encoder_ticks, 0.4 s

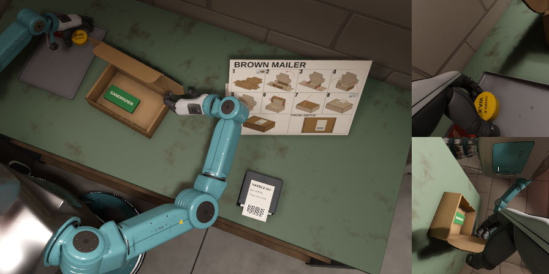R joints 61 35 -38 65 112 -87 -137, 569 -182 1001, 50 59 -64, -73 68 6, 46, tips 15 16 124, 21 77 125, 4 77 125. L joints 51 28 -32 58 47 -55 -10, 642 302 841, 0 0 -100, -96 29 0, 76, tips 15 -2 125, 21 -92 125, 4 -92 125. Torso joints 329. Base. Camera 178 -479 2173, 25 13 -96, 48 -87 0
2736,2448,1612,2783,3320,1062,491,46,15,16,124,21,77,125,4,77,125,2625,2369,1685,2713,2588,1425,1929,76,15,-2,125,21,-92,125,4,-92,125,329,0,0,2048

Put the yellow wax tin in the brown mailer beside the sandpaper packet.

2736,2448,1612,2783,3320,1062,490,46,15,16,124,21,78,125,4,77,125,2623,2369,1685,2711,2587,1428,1928,67,15,-6,125,21,-87,125,4,-87,125,329,0,0,2048
